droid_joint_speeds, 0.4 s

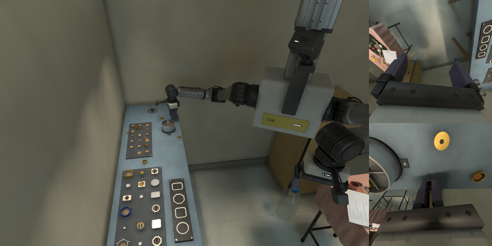R joints -56 22 83 106 61 -104 -2, -69 -677 46, 0 0 -100, -78 -62 0, 9. L joints 117 16 -100 71 -65 97 -125, 580 62 386, 0 0 -100, 0 -100 0, 94. Torso joints 338. Camera 1078 -129 914, -74 -30 -60, -36 93 -1

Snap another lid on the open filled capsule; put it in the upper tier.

[-0.16, 0.08, 0.18, -0.61, 0.06, 0.18, -0.53, 0.93, 0.00, 0.00, 0.00, 0.00, 0.00, 0.00, 0.00, 0.00, 0.000]
